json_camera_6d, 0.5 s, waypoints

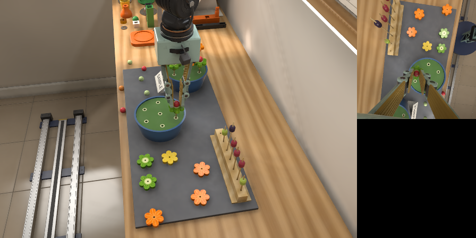R -7 -66 1030, -1 71 71, -99 11 -13, 21. Camera 1648, 1 -70 -71
{"arm": {"position": [-0.007, -0.066, 1.030], "rotation": [0.171, 0.700, -0.694, -0.985, 0.114, -0.127], "gripper": 0.021}}

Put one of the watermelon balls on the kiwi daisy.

{"arm": {"position": [-0.007, -0.065, 1.031], "rotation": [0.172, 0.702, -0.691, -0.985, 0.113, -0.131], "gripper": 0.029}}
